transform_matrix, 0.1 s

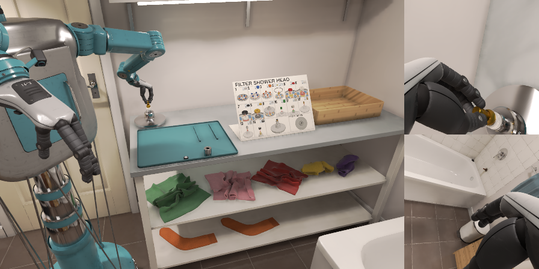R 524 -216 1229, 0 0 -100, 100 0 0, 96, tips 15 -12 123, 21 106 124, 4 106 125. L -61 666 934, 0 0 -100, -17 -98 -1, 5, tips 15 -37 124, 24 -57 125, 7 -57 125. Base. Camera 898 -427 1465, -43 77 -47, 88 48 -3
right matrix: 0.000 1.000 -0.001 0.524 1.000 0.000 0.001 -0.216 0.001 -0.001 -1.000 1.229; gripper: 0.096; thumb: 0.015 -0.012 0.123; index: 0.021 0.106 0.124; middle: 0.004 0.106 0.125
left matrix: 0.985 -0.174 0.004 -0.061 -0.174 -0.985 0.005 0.666 0.003 -0.005 -1.000 0.934; gripper: 0.005; thumb: 0.015 -0.037 0.124; index: 0.024 -0.057 0.125; middle: 0.007 -0.057 0.125
base: 0.000 0.000 0.000

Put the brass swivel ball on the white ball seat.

left matrix: 0.985 -0.173 0.004 -0.061 -0.173 -0.985 0.004 0.665 0.003 -0.005 -1.000 0.934; gripper: 0.000; thumb: 0.016 -0.047 0.121; index: 0.023 -0.051 0.124; middle: 0.006 -0.052 0.123
